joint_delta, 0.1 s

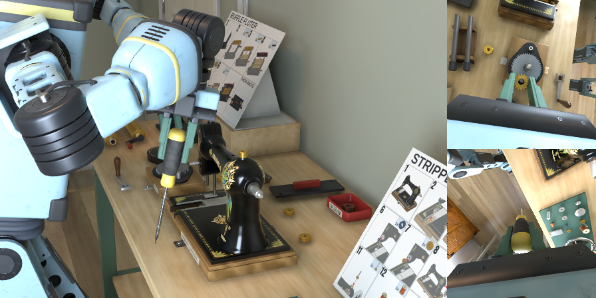R joints 121 95 -90 134 -69 115 -32, 216 -419 287, -23 -1 -97, 94 -26 -22, 29. L joints 112 53 -125 123 -83 35 -30, 359 147 110, 1 -52 -86, -100 -1 0, 26. Torso joints 502. Base. Camera -46 -1455 696, 30 89 -35, 95 -32 0

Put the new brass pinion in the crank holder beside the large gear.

R500500500498499500498471 L496483500501483492527474 B500500500
